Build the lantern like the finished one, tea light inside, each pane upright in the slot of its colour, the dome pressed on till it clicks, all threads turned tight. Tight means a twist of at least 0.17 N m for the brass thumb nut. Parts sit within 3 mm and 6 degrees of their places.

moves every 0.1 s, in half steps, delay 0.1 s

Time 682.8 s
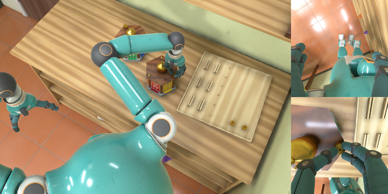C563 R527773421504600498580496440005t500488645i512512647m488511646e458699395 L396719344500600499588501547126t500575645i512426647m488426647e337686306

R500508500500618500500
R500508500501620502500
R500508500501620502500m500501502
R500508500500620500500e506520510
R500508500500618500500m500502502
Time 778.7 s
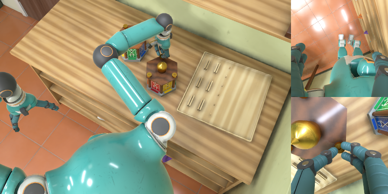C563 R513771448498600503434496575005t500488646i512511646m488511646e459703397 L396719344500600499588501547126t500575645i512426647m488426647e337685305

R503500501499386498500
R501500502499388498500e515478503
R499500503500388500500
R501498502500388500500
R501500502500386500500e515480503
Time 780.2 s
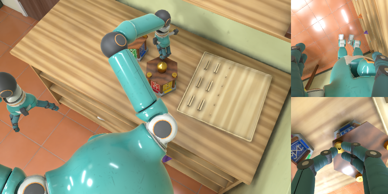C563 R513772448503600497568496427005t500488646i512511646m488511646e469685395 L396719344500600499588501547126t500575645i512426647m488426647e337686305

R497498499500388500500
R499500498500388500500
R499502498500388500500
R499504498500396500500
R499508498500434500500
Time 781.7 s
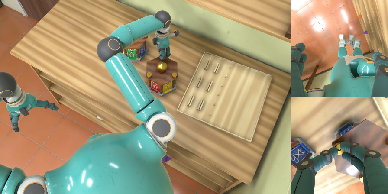C563 R514773448501600496512496401005t500488645i512509646m488512647e463697398 L396719344500600499588501547126t500575645i512426647m488426647e337686305

R500506500500620500500t500498501i500505502
R500506500501620502500m500498499
R500506500501620502500i500506502e496520505
R498506501498620501500m500497499
R498506501500620500500
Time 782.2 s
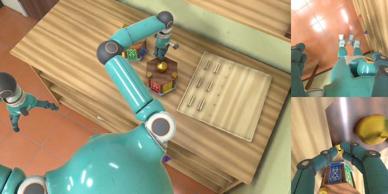C563 R514773448497600497424496435006t500488646i512509646m488513647e461702399 L396719344500600499588501547126t500575645i512426647m488426647e337686305

R497506499500620500500i500507503m500496499e489516497
R497506499500620500500
R498506501501620502500m500496499
R498506501500618500500i500507503m500495499
R498506501500620500500
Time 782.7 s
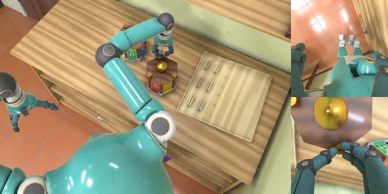C563 R513773448497600502412496547007t500487646i512510646m488512647e459707398 L396719344500600499588501547126t500575645i512426647m488426647e337686305

R498506501500620500500i500508504e488516495
R498506501500620500500t500500499m500495498
R498508501500620500500t500501500
R498508501500620500500
R498508501500620500500t500501500i500509503
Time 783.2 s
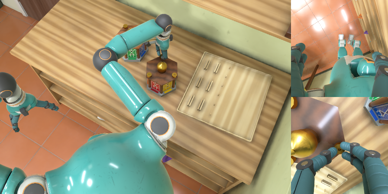C563 R513773448500600504491496599006t500487646i512510646m488512647e456711397 L396719344500600499588501547126t500575645i512426647m488426647e337686305

R498508501500622500500e495516499
R498508501500612500500i500510503
R498508501500570500500m500495497
R500508500498528501500
hold
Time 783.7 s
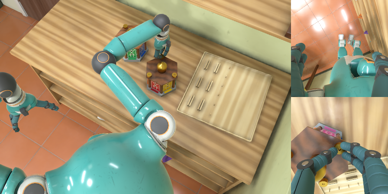C563 R513773448502600503561496579006t500488645i512510646m488512647e455714397 L396719344500600499588501547126t500575645i512426647m488426647e337686305

Ri500510504
R500506500m500494498
R500500500i500511504
R498496501500494500500
R498496501500452500500i500506502m500499500
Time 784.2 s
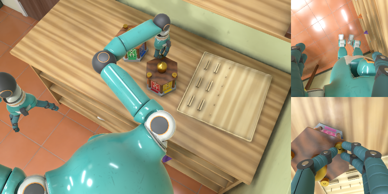C563 R513772448502600503556496583008t500488645i512519650m488507645e455714397 L396719344500600499588501547126t500575645i512426647m488426647e337686305

R500496500500408500500i500495498m500503501
R502498499500388500500i500492497m500504501e504482500
R502500499500382500500m500503501
R502500499500382500500m500502501e508480502
R500502500499384498500
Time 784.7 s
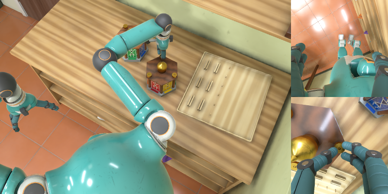C563 R513772448498600504457496590006t500488645i512512647m488511646e457710397 L396719344500600499588501547126t500575645i512426647m488426647e337686305

R500500500499382498500e511480503
R503500501500382500500i500499500
R503500501500384500500
R501502502500384500500
R499500503500384500500e511482503
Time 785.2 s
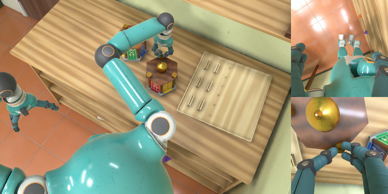C563 R514772448496600501401496514006t500488645i512511647m488511647e460705398 L396719344500600499588501547126t500575645i512426647m488426647e337685305

R501500502500384500500
R501498502500382500500e512476500
R500500500500382500500
R498500501500382500500
R499500503500382500500
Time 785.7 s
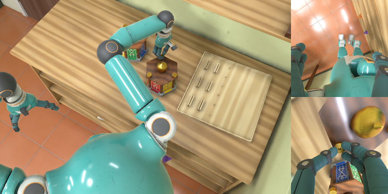C563 R514772448498600497443496418006t500488645i512511647m488511647e462700399 L396719344500600499588501547126t500575645i512426647m488426647e337686305

R498500501500384500500e507478496
R500500500500384500500
R498500501500382500500
R498500501500382500500e506472490
R499500498500384500500
